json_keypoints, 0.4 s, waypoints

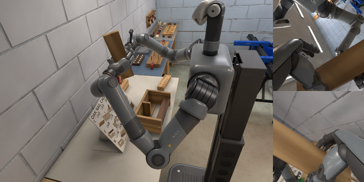R 486 -12 476, -44 88 -16, 89 41 -20, 69, tips 16 4 124, 27 89 125, 6 90 124, -16 90 121. L 457 59 533, 44 -88 16, 89 41 -20, 96, tips 17 12 122, 29 -105 124, 6 -106 125, -18 -106 121. Base. Camera 123 815 892, 28 -78 -57, -96 -28 -8
{"right": {"points": [538.7, -118.3, 495.0, 446.2, -30.5, 484.6, 525.5, 5.8, 467.0], "thumb": [15.8, 3.8, 123.6], "index": [27.4, 88.9, 124.7], "middle": [5.6, 89.5, 124.2], "ring": [-16.4, 89.9, 121.2]}, "left": {"points": [404.2, 164.7, 514.1, 508.9, 82.6, 521.7, 405.7, 35.0, 544.7], "thumb": [16.6, 12.2, 122.1], "index": [29.0, -105.1, 123.8], "middle": [5.6, -106.2, 124.8], "ring": [-17.9, -106.1, 121.1]}, "base": [0.0, 0.0, 0.000]}

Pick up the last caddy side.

{"right": {"points": [538.1, -116.8, 494.3, 452.1, -26.0, 482.4, 518.2, 4.3, 467.8], "thumb": [19.2, 37.8, 119.5], "index": [26.4, 69.9, 123.6], "middle": [5.6, 79.8, 123.4], "ring": [-15.5, 85.2, 121.4]}, "left": {"points": [404.5, 164.9, 513.9, 509.0, 82.7, 521.5, 406.1, 35.2, 544.4], "thumb": [16.7, 12.3, 122.3], "index": [29.4, -105.0, 123.9], "middle": [5.6, -106.4, 124.8], "ring": [-18.3, -105.5, 121.0]}, "base": [-0.1, 0.0, 0.000]}
